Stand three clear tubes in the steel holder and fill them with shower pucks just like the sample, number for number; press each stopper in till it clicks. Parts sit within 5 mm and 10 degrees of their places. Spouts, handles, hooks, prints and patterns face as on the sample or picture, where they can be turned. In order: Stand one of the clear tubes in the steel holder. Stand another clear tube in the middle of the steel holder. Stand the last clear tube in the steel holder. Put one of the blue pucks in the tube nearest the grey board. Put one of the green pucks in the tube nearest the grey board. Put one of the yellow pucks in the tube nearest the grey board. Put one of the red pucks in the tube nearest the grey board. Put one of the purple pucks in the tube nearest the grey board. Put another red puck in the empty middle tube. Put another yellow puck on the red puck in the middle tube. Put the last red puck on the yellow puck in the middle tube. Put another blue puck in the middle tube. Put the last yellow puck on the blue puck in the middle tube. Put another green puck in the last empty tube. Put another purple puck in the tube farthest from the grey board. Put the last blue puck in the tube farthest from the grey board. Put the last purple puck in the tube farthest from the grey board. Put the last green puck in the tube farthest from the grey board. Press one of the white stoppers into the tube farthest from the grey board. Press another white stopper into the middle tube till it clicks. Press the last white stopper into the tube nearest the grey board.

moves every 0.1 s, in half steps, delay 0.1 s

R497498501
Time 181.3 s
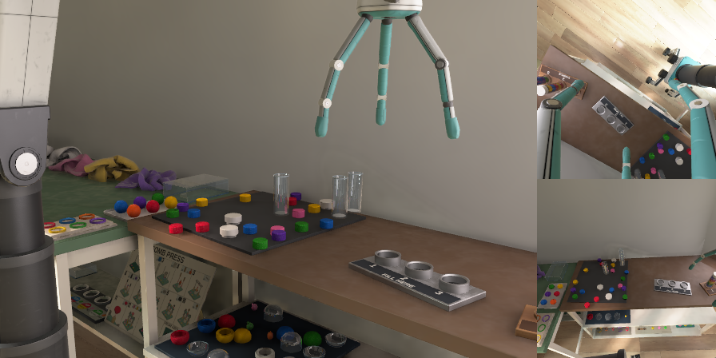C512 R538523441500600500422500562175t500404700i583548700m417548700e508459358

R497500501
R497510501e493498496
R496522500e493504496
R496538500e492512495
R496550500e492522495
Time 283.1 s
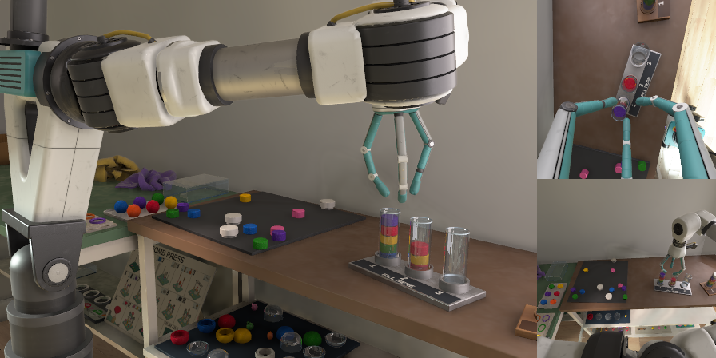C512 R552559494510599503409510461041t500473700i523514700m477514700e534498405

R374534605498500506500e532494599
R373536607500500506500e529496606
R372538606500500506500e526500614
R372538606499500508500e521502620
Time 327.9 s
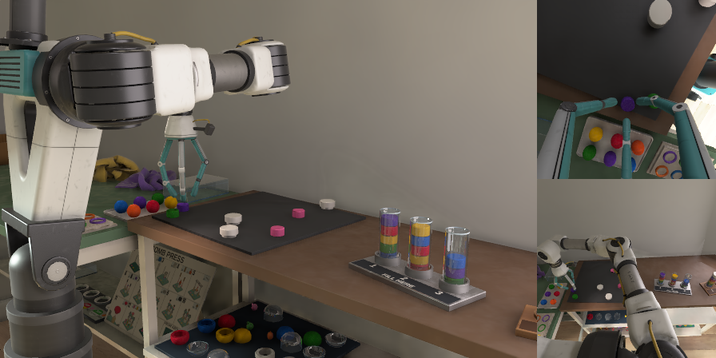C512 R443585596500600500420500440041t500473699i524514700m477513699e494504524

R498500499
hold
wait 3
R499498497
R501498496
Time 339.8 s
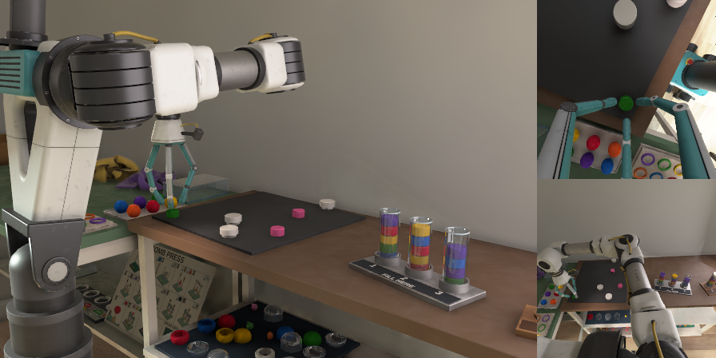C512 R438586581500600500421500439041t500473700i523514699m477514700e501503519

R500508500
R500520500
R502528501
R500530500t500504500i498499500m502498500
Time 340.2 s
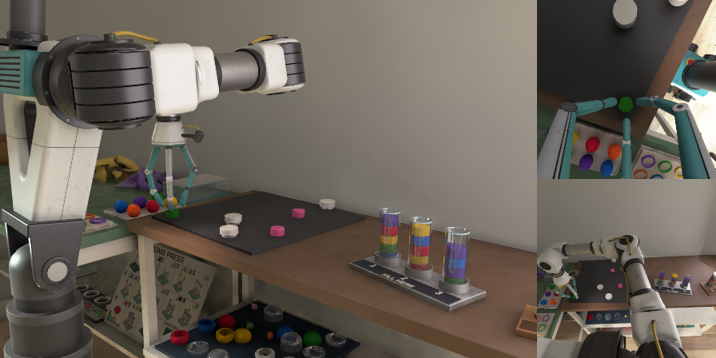C512 R438588581500600500421500439041t500473700i523514699m477514700e501504519

R498522499t500506500i493496500m504497500
R496514500t500506500i492495500m504497500
R497506501t500506500i496497500m504498500
Rt500505500i497498500m504498500
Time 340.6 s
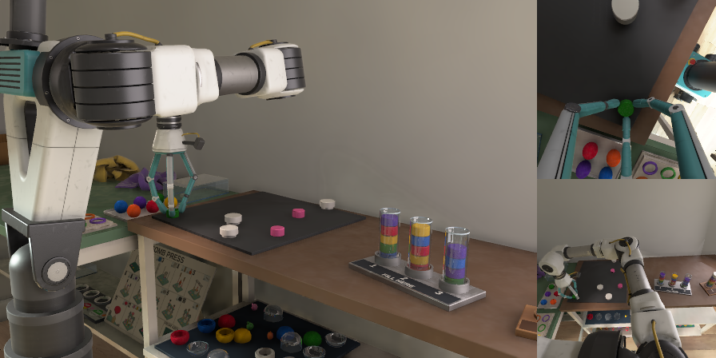C512 R438591581500600500421500439029t500479700i517510699m481511700e501506519

Rt500502500i499499500m501499500
R498498499t500505498i493496498m506496498
R498492499t500506497i492495497m508495497
R501484496
R514468486
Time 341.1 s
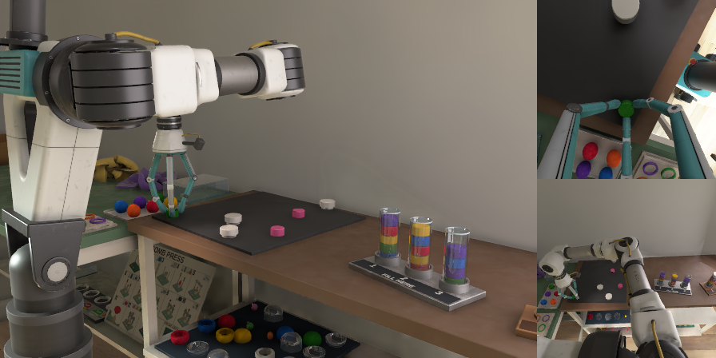C512 R438591581500600500421500439026t500481699i516510699m482511700e501506519

R531458471t500505499m507496498
R562454447i493496498
R588458425
R612464409
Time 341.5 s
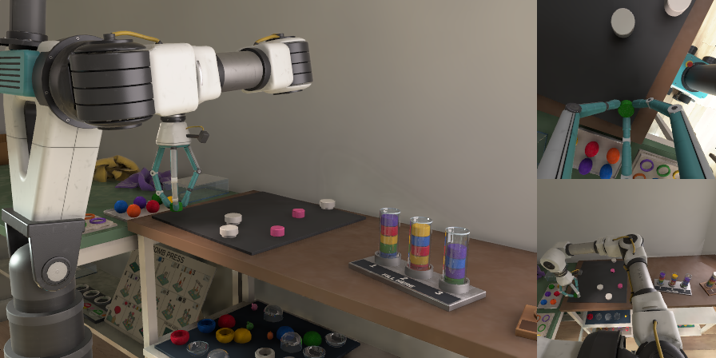C512 R443586578500600500421500439026t500481699i516509699m482511699e506502516

R621470397
R624472394
R627472393e589480363
R626472395
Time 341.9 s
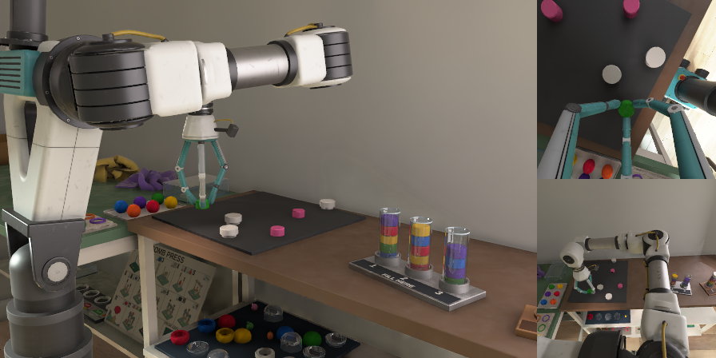C512 R462581562500600501421500439026t500481699i516509699m482511699e523499497

R626474395
R624474394
R624472394
R624472394
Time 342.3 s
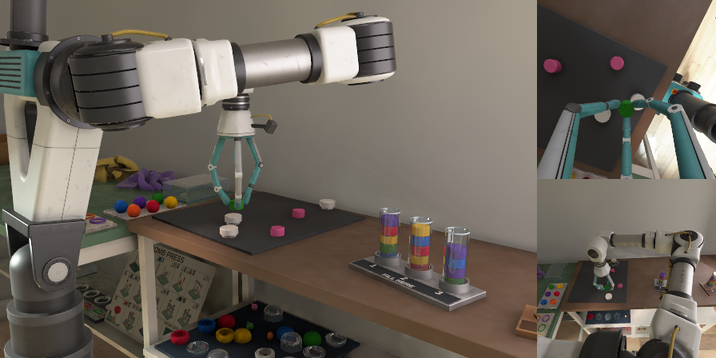C512 R483577545500600501421500439026t500481699i516509699m482511699e535496473

R624472394e525496340
R626474395e514498340
R626474395e503500346
R626472395e494506353
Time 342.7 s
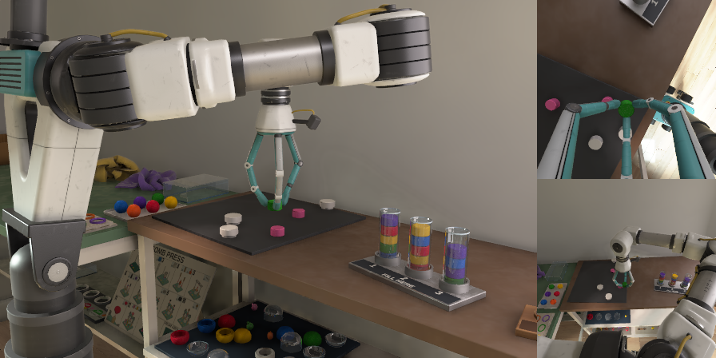C512 R504572528499600501421500439026t500481699i516509699m482511699e541496447

R624472394e486508357
R624472394
R624472394
R624472394
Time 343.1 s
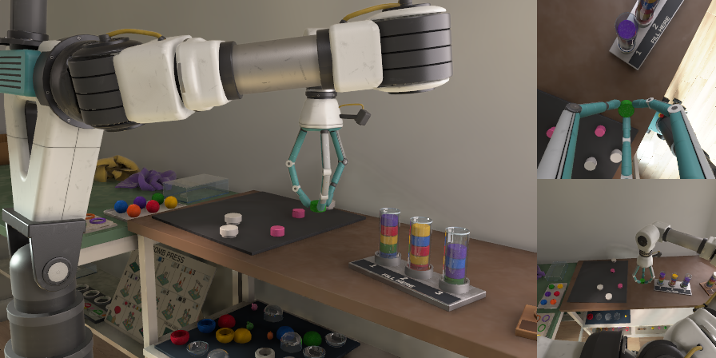C512 R525568511499600501421500439026t500481699i516509699m482511699e539497423

R626472395
R626472395
R624474394
R623474396e473504438
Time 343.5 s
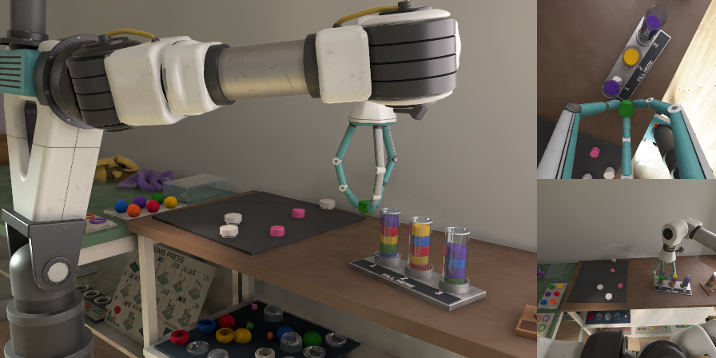C512 R548564491499600501421500439026t500481699i516509699m482511699e533500402

R621474397e475500449
R610478408
R592486420i492497498m507495498
R566500442
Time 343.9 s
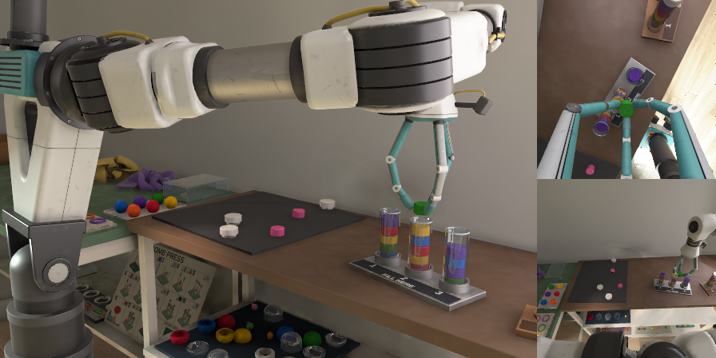C512 R566560477499600500421499439026t500481699i516509699m482511699e530500396

R540512464
R520512482
hold
R498500499499500497500
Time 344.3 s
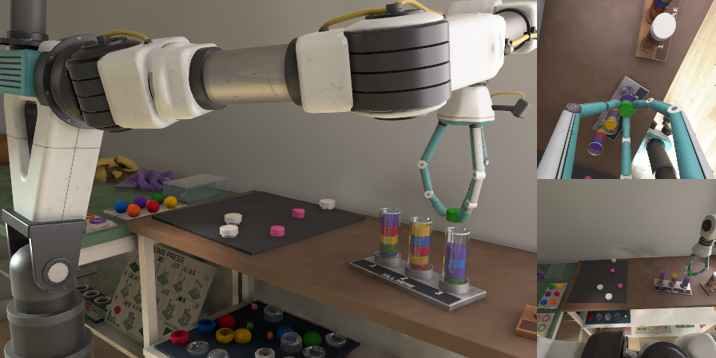C512 R575562469499600500421500439026t500481699i515510699m481510700e529501394

hold
R496498500
hold
R498502499499500502500t500504499i494495497m508497497
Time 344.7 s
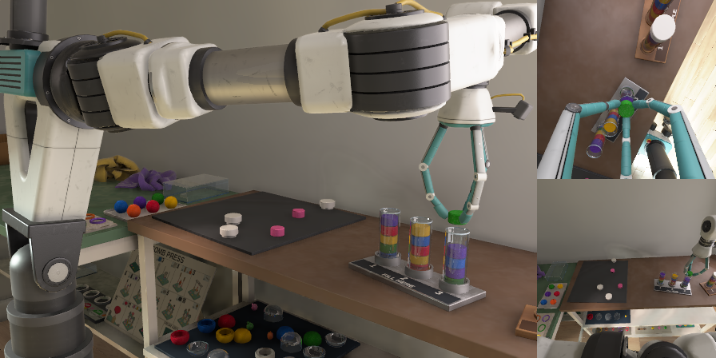C512 R576562469500600500421500439026t500481699i515510699m481510700e529501394

R499508497500500504500
R499514497
R499518497
R496516499501500503500t500502499i496498499m504498499
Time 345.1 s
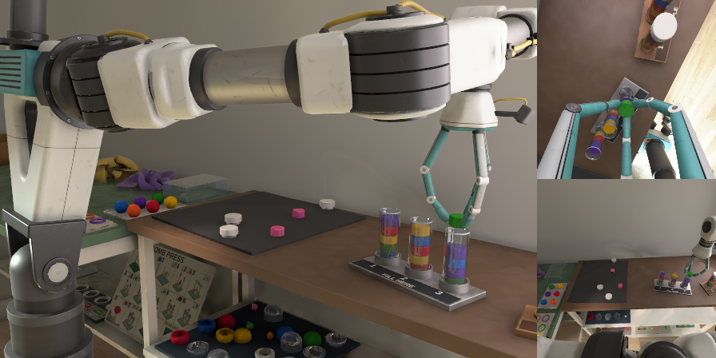C512 R576564468498600500421498439026t500480699i516509699m482511699e529501394

R496512500t500501500i499500500m500500501
Rt500499500i501501500m499500500
Rt500498500i501501500m499501500
R497496501t500497500i502501500m498501499
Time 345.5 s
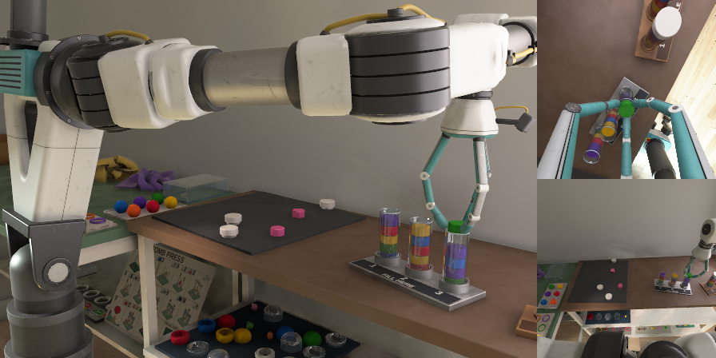C512 R576566468497600500421498439029t500479699i517510699m481511700e529502394

R497490501t500497500i502501500m498501500
R494476504t500492500i508504500m493504500
R486456507t500491500i509505500m493504500
R467448523
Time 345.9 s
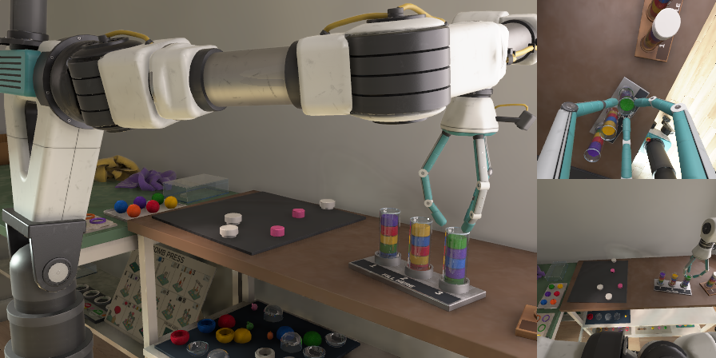C512 R576565469497600500421498439041t500472699i522513699m476514699e529502394

R440454543m498501500
R407474566
R382498584e513488522
R364516597499500497500e516494535
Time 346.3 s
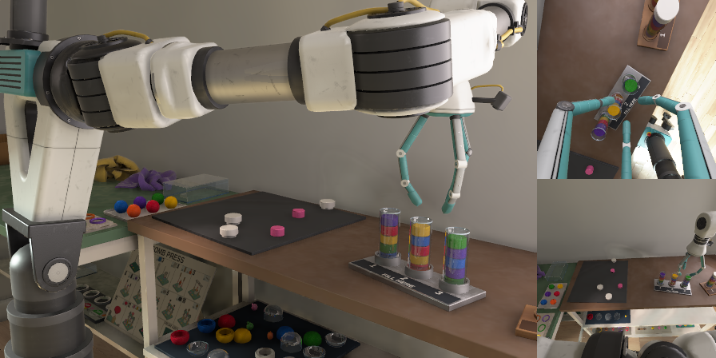C512 R563559478498600500421498439051t500468699i527516699m473516699e530500397

R358526603e522492548
R355528604e527494562
R355530604e529496572
R355532604e531494590
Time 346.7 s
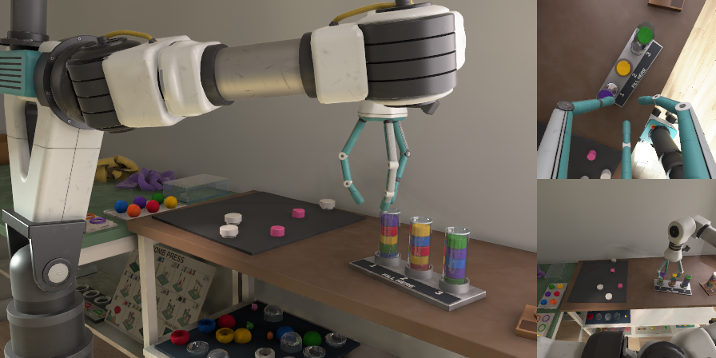C512 R541563494499600500421499439051t500468699i527516699m473516699e535498407

R357532604e531496601
R355532604e528494613
R356530602e523494626
R356530602500500500500e518496639
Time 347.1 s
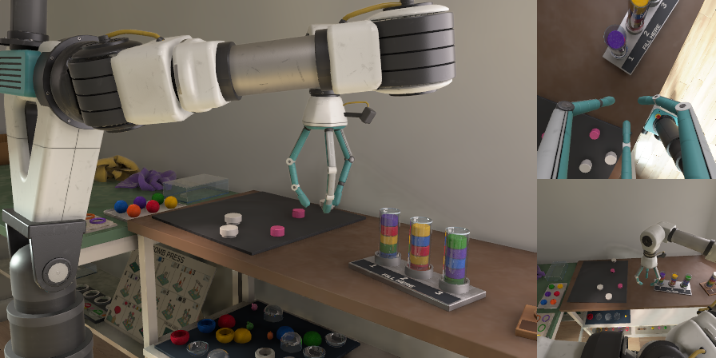C512 R518569511499600499421499439051t500468699i527516699m473516699e540496426

R356532602e509498650
R355532604501500498500e498498661
R356532602
R362536598
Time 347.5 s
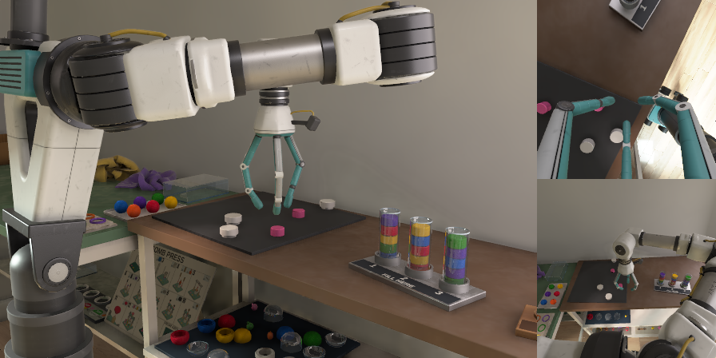C512 R498574526500600499421499439051t500468699i527516699m473516699e541495446

R376542588
R403546569
R437546544
R466538521
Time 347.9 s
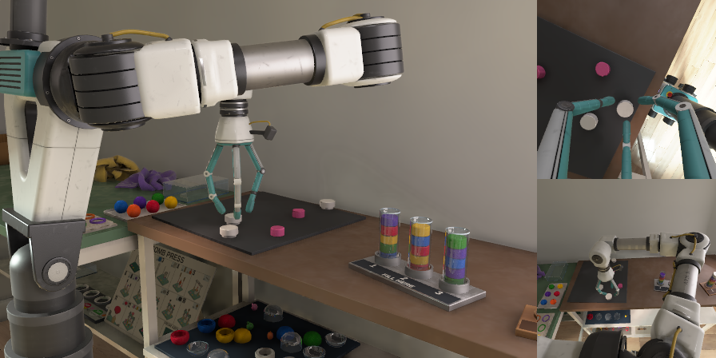C512 R478582541501600499421500439051t500468699i527516699m473516699e535498475

R486524507
hold
hold
hold
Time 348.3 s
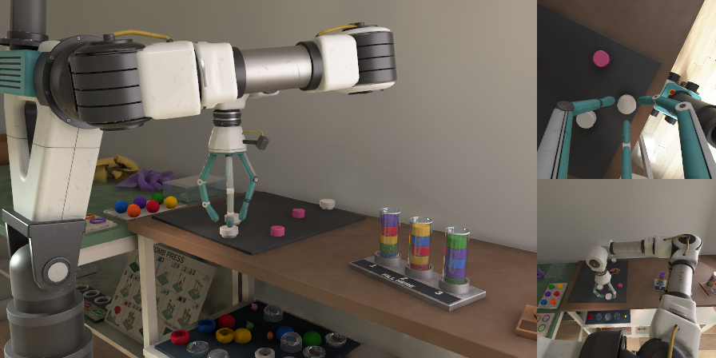C512 R476585542500600500421500439051t500468699i527516699m473516699e534500476

hold
R496508499
R496520499
R496530499
R496532500t500503500i498499500m502499500
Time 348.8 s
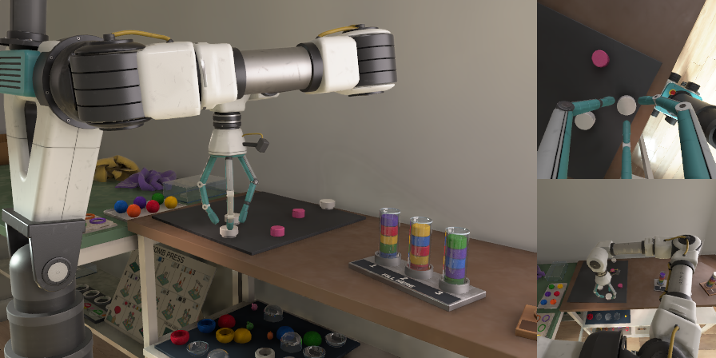C512 R476587541500600500421500439051t500468699i527516699m473516699e535501476

R497524501t500508500i493496500m507496500
R497514501t500502500i498499500m502499500
Rt500505499i493496499m507496499
Rt500504500i498499500m502498500
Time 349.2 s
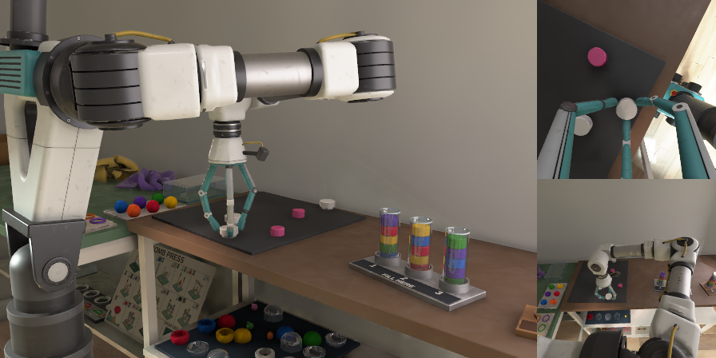C512 R476591541500600500421500439040t500473699i523513699m477513699e535504477

Ri497498500m503498500
Rt500501500
Rt500504498i493496498m507496498
hold
R498492499t500506499i492496498m508496498
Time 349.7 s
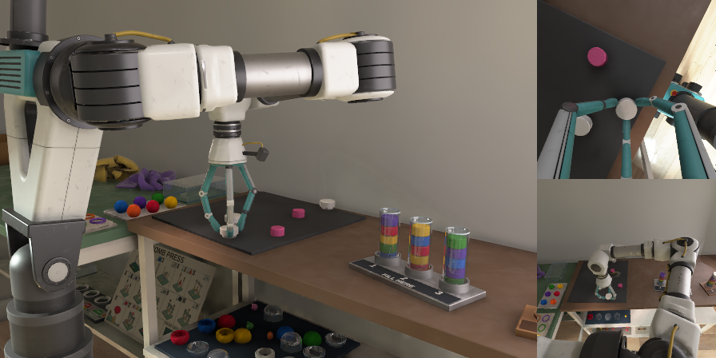C512 R476591541500600500421500439037t500475699i521512699m479512699e535504477

R499482497t500505499
R507458492e506474479
R522438483e511462461
R554426461
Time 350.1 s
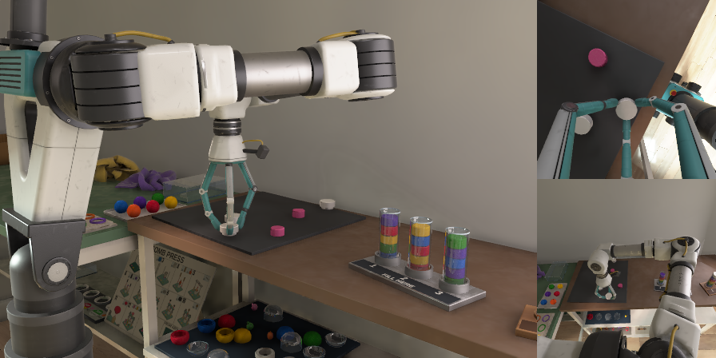C512 R476589541500600500421500439036t500476699i521512699m479512699e535503476

R584428436
R611440415
R627450404
R633460400500498500500
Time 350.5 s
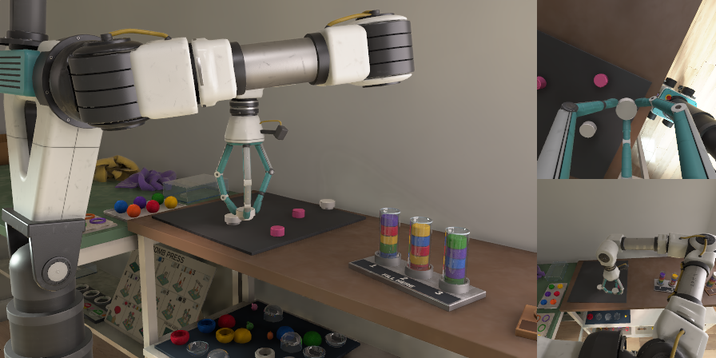C512 R488578533500600500421500439036t500476699i521512699m479512699e539497460

R634464401e504498329
R634464401
R634464401
R633464398
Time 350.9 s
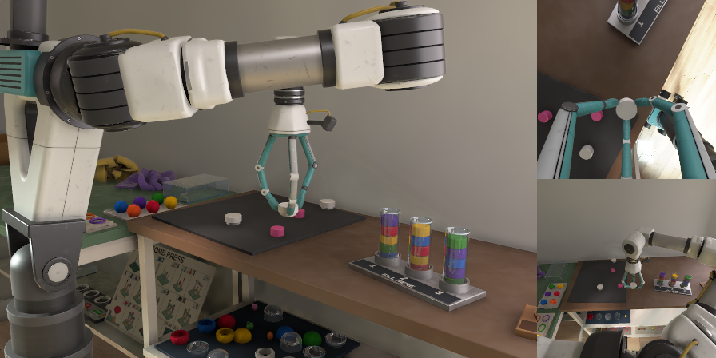C512 R510572517499600501421500439036t500476699i521512699m479512699e540496433

R633464398
R633464398
R634464401e467506400
R634464401
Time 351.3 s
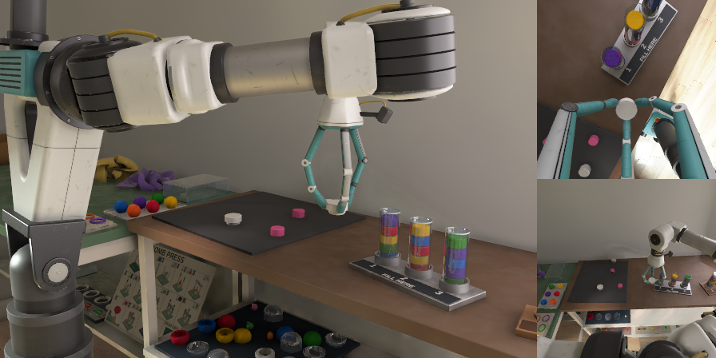C512 R533566500499600501421500439036t500476699i521512699m479512699e536498411

R635464399
R633464400
R630468401
R617478411
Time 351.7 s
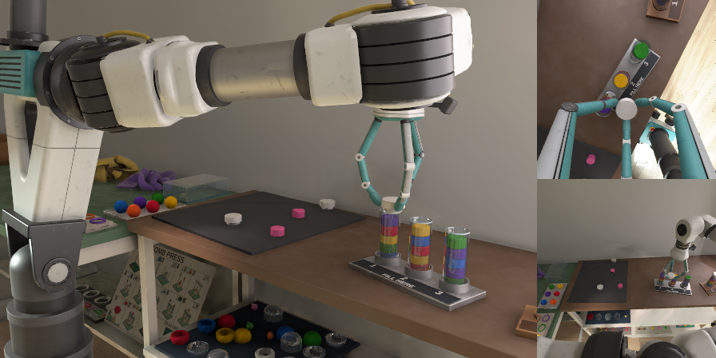C512 R558560482499600501421500439036t500476699i521512699m479512699e530500397

R600492423
R568510448
R540522469
R516522487
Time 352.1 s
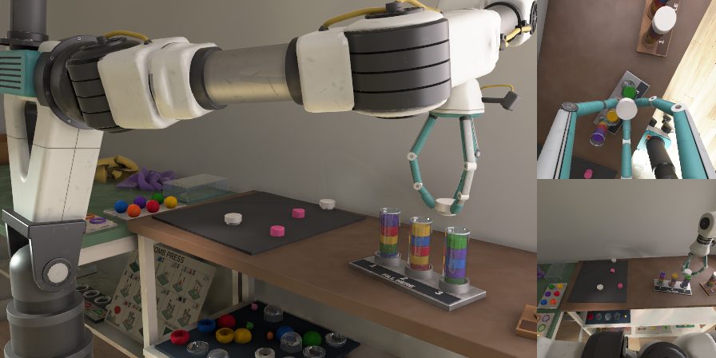C512 R573559471499600501421500439036t500476699i521512699m479512699e529501394

hold
hold
hold
hold
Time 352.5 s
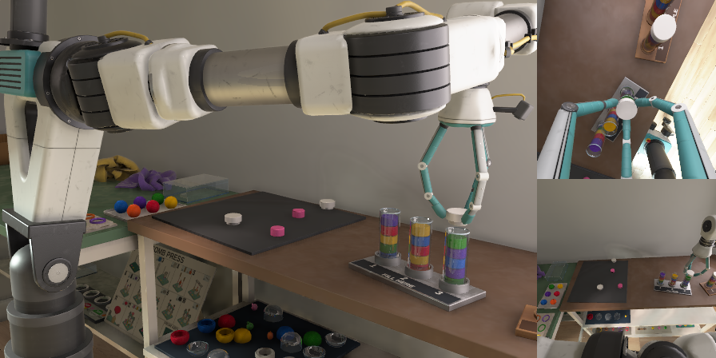C512 R575562469500600500421500439036t500476699i521512699m479512699e529501393

hold
hold
R497496503
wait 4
R496504499t500513497i482489494m519491494
R495514496t500526491i467480485m534482485
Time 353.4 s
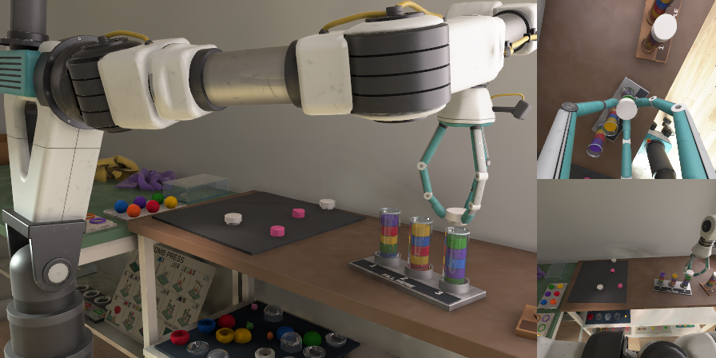C512 R575562469500600500421500439035t500476699i521512699m479512699e529501394

R495522496t500537485i454473475m546474475
R497524497i453473475m545474476
R496520499
R496516500i453471475m545473476
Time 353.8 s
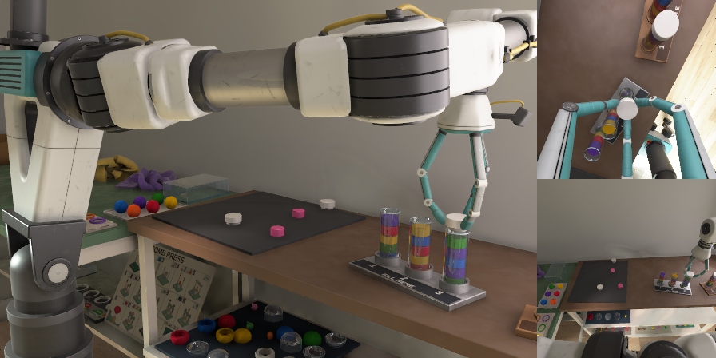C512 R575565469500600500421500439032t500478698i520512699m481513698e529502393

R496512500
R497512501
R497516501
R498518499i454473475m544473476e499498497
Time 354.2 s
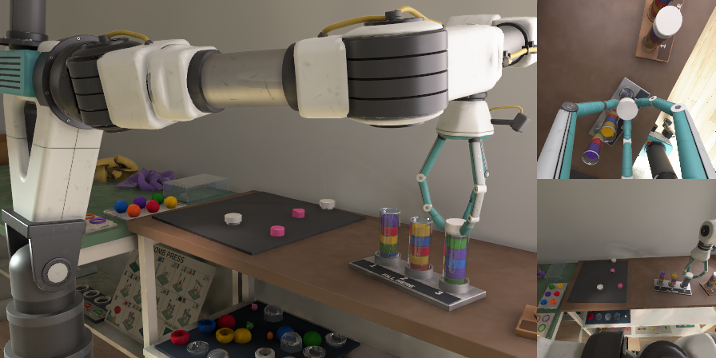C512 R575567469500600500421500439032t500478698i520512699m482513698e528503393

R498518499
hold
hold
hold
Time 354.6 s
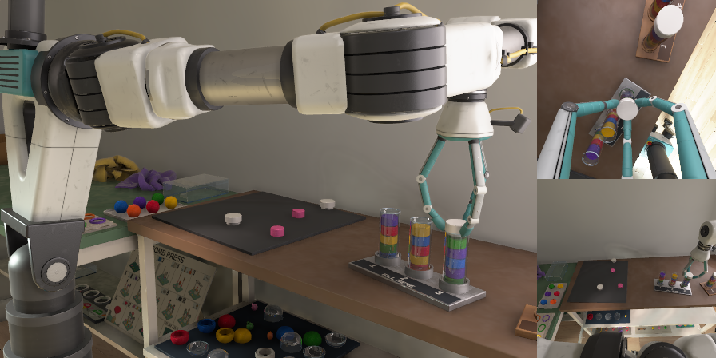C512 R575567469500600500421500439032t500478698i520512698m482513698e528502393

R496508499
R496500499t500527490i464479484m534479484
R496496499t500509497i487493496m512492496
R498494499t500499500i500500501m500501500
Ri501501500m499501500
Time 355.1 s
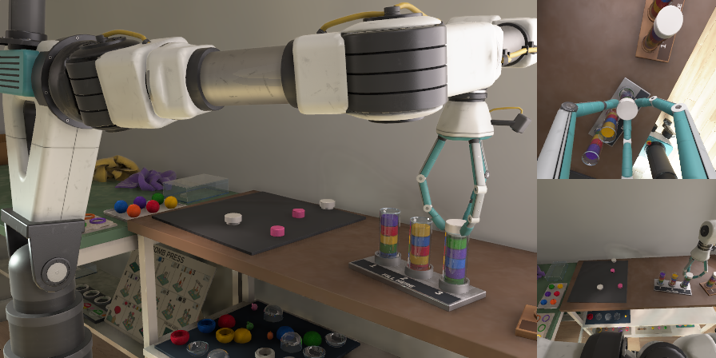C512 R575567469500600500421500439034t500477698i521512699m481513698e528502393

Rt500499500i501501500m499501500
R496492500t500499500i501501500m499501500
R496484500t500495500i504502500m496502500
R493464501t500494501i505502500m494502500
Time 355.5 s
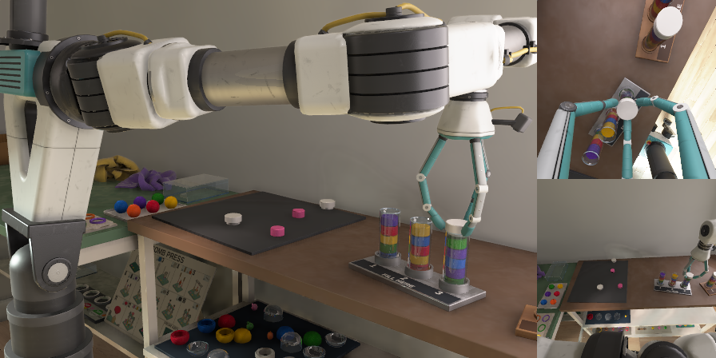C512 R575567469500600500421500439039t500475698i523514699m479515699e528502393

R491446507
R479430520m497500501
R463426535t500499501
R438446559
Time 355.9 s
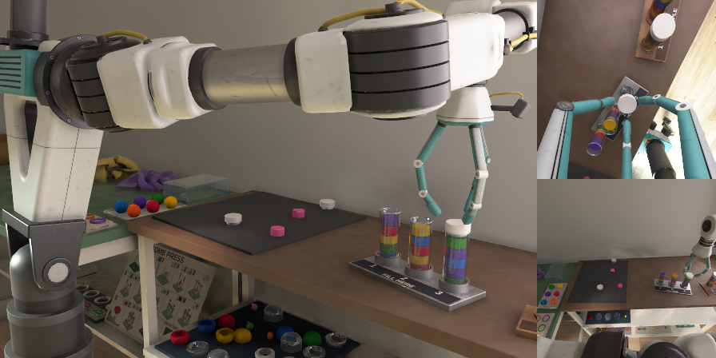C512 R575560469500600500421500439050t500469699i528516699m473516699e529500394

R416476581
R398504599e523486546
R386522612
R380528618
